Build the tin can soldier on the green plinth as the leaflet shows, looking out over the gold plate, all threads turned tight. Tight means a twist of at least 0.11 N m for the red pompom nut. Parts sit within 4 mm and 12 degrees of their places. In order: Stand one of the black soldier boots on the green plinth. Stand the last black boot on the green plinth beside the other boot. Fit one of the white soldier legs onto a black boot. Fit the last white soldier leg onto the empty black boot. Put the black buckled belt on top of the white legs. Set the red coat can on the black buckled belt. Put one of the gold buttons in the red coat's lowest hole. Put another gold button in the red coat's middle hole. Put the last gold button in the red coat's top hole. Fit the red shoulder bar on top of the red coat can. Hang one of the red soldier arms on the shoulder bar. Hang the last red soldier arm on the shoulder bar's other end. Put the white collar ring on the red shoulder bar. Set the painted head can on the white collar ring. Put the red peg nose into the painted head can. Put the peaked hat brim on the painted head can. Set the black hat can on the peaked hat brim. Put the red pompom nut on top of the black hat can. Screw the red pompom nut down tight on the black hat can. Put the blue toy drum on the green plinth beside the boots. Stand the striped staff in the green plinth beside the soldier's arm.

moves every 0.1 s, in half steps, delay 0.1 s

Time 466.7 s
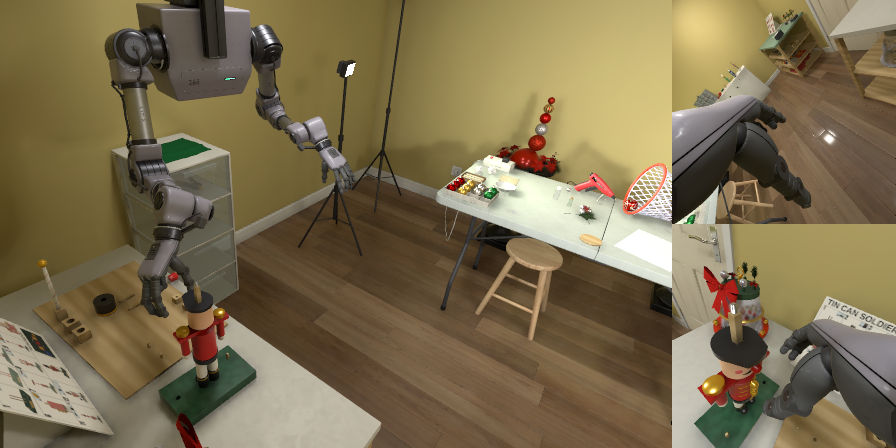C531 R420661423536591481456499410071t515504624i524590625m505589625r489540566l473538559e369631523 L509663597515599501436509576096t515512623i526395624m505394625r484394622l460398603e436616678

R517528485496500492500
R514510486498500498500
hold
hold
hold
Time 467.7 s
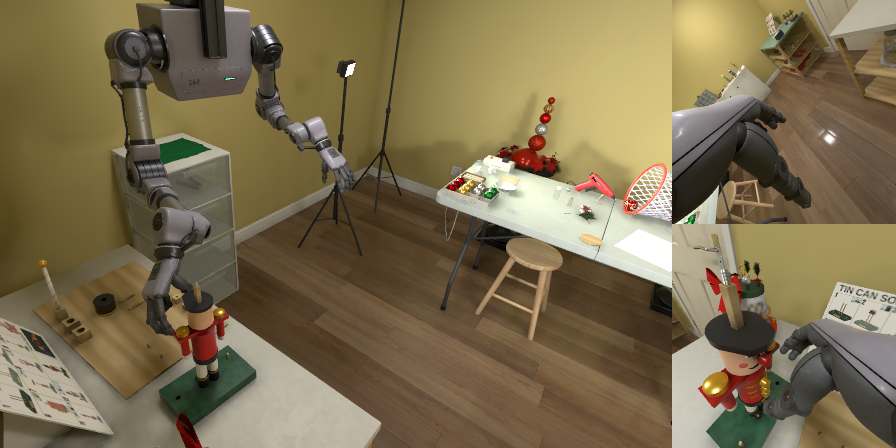C531 R423669419545587478456500410071t515504624i524590625m505589625r489540566l473538559e369631522 L509663596515599501436509576096t515512623i526395624m505394625r484394622l460398603e436616678

R506500494
R506500496
R504500496
R504500496
hold
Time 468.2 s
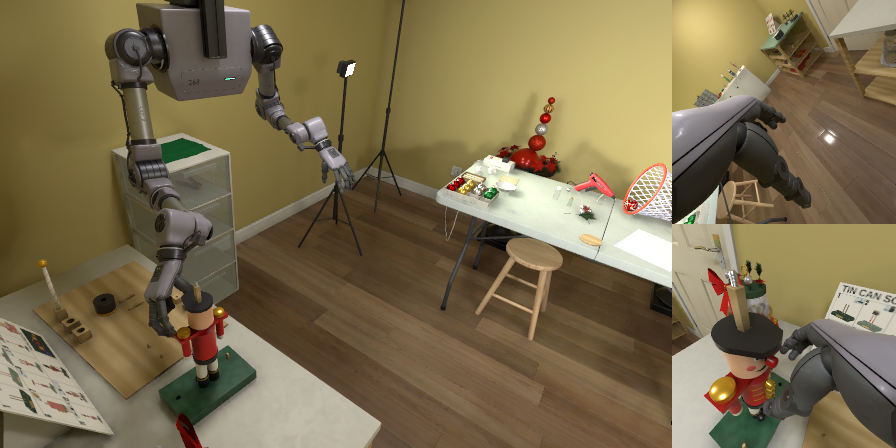C531 R425669418545587478456500410071t515504624i524590625m505589625r489540566l473538559e371630521 L509663596515599501436509576096t515512623i526395624m505394625r484394622l460398603e436616678

hold
hold
R486500512t500502500i500499500m500499500
R467502527
R440516544504504504500i500499500
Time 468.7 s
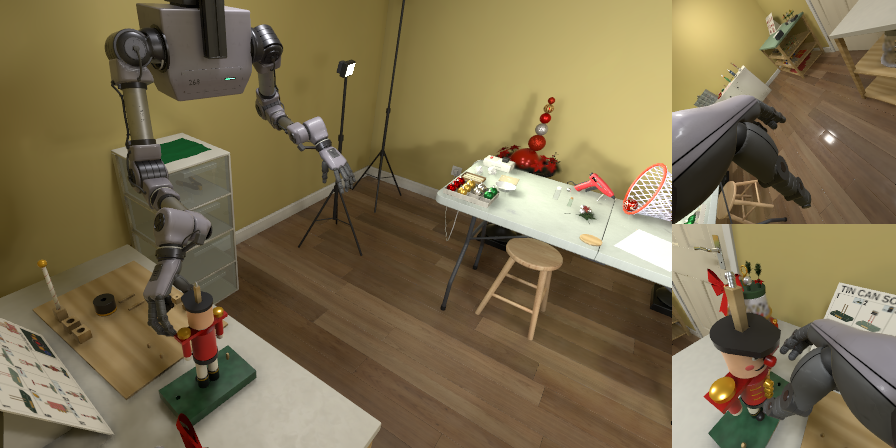C531 R423669420545587478456500410069t515505624i524589625m505589625r489540566l473538559e370631522 L509663596515599501436509576096t515512623i526395624m505394625r484394622l460398603e436616678

R424528551506508506500
R412534557508510510500
R404536563510512512500
R406534565512512512500
R406532565512514514500
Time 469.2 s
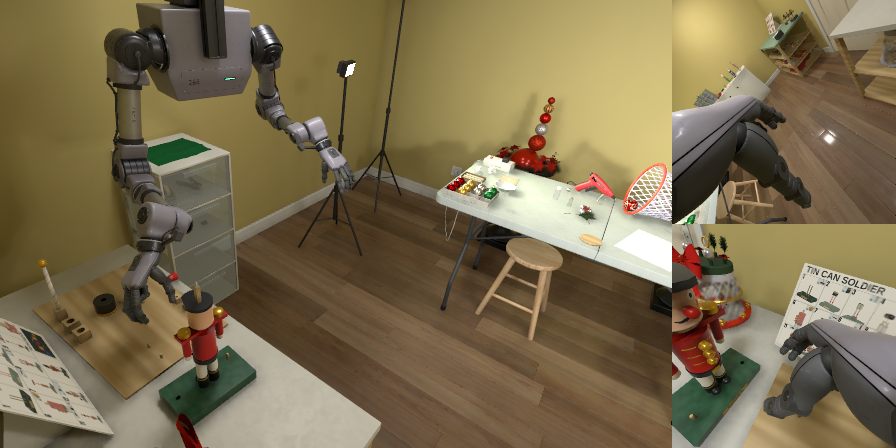C531 R400677435536591480448502415068t515505624i524589625m505589625r489540566l473538559e353634534 L509663596515599501436509576096t515512623i526395624m505394625r484394622l460398603e436616678

R404530565511514516500
R404530565511514516500
R404530565514514514500
R408530565514514514500
R406530565511516516500
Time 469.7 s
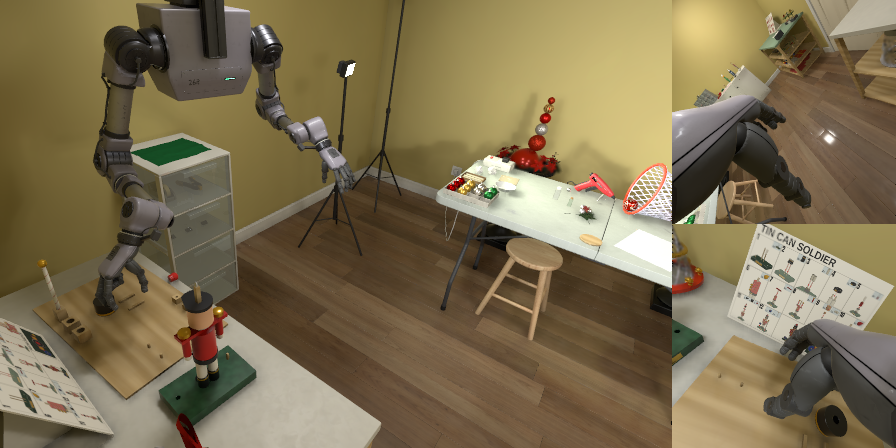C531 R374685454521597487437503422068t515505624i524589625m505589625r489540566l473538559e334631545 L509663596515599501436509576096t515512623i526395624m505394625r484394622l460398603e436616678

R406532567511516516500
R406534565513516516500
R410536563513516516500
R424536557512512514500
R438536548510510512500
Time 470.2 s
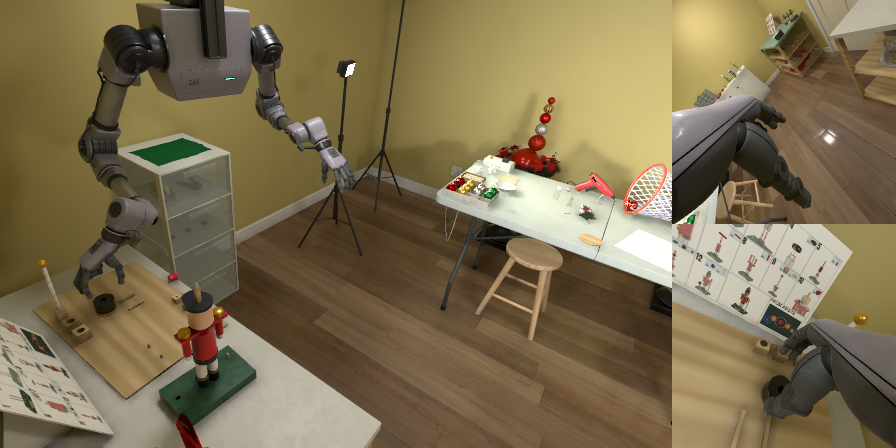C531 R346696473503600497425501434068t515505624i524589625m505589625r489540566l473538559e318624556 L509663596515599501436509576096t515512623i526395624m505394625r484394622l460398603e436616678

R465534527506506508500
R488530510
R500518500500502500500
hold
hold
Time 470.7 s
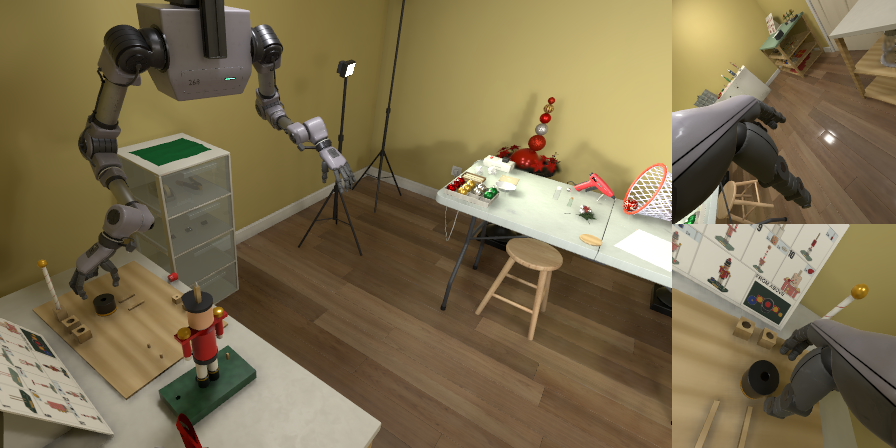C531 R341702477500600500423500436068t515505624i524589625m505589625r489540566l473538559e318624557 L509663596515599501436509576096t515512623i526395624m505394625r484394622l460398603e436616678

hold
R502514498
R504530494
R506540490
R508540488
R506534492
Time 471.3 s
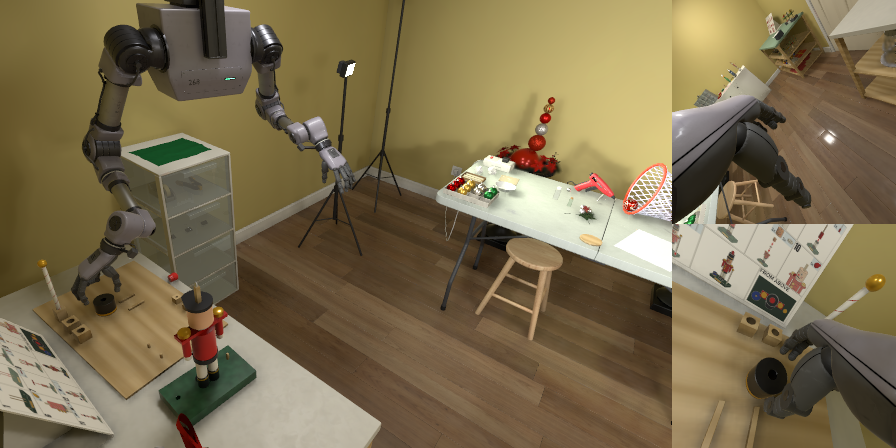C531 R342709476500600500423500436068t515505624i524589625m505589625r489540566l473538559e323627555 L509663596515599501436509576096t515512623i526395624m505394625r484394622l460398603e436616678

R506526496
R504514498
hold
hold
Rt500503500i500498500m500498500
Rt500506500i499494500m500495500
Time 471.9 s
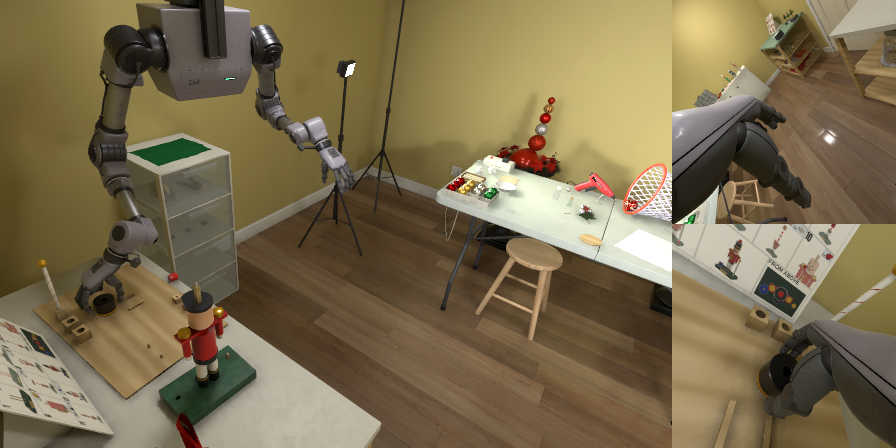C531 R343713475500600500423500436068t515505624i524589625m505589625r489540566l473538559e326628554 L509663596515599501436509576096t515512623i526395624m505394625r484394622l460398603e436616678

Rt500506500m500495500
Rt500506500i499494500m500495500
Rt500505500i499495500m500495500
Rt500504500i500495500m500495500
Rt500499500i500499500m500495500
